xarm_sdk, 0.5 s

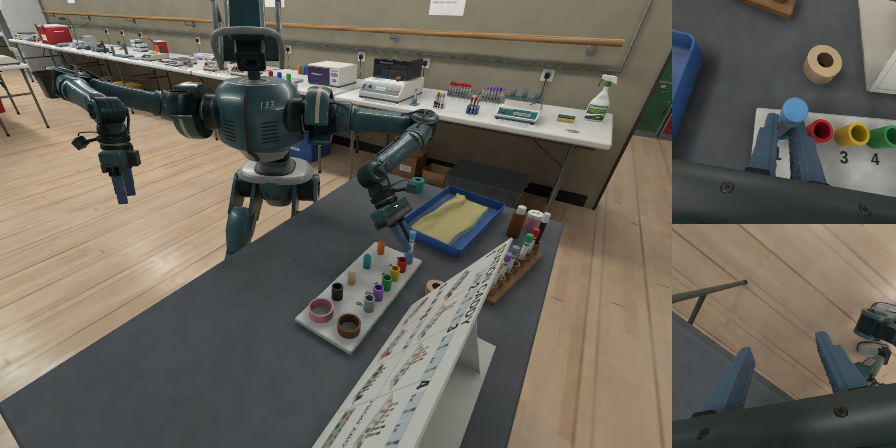R 427 -243 913, 18 0 -98, -92 -35 -17, 60. L 407 496 805, 38 53 -76, 80 -59 -1, 12. Base. Camera 1140 371 1333, -83 -8 -55, -10 99 1
right.set_servo_cartesian([427.4, -243.2, 913.4, -170.4, -3.3, -69.8])
right.set_gripper_position(465)
left.set_servo_cartesian([407.2, 495.9, 805.2, -179.6, -40.6, 53.2])
left.set_gripper_position(94)
base.move(0.0, 0.0, 0.0)

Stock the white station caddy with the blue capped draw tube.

right.set_servo_cartesian([427.5, -243.1, 913.4, -170.4, -3.4, -69.8])
left.set_servo_cartesian([407.4, 495.8, 805.2, -179.1, -40.2, 52.9])
left.set_gripper_position(210)
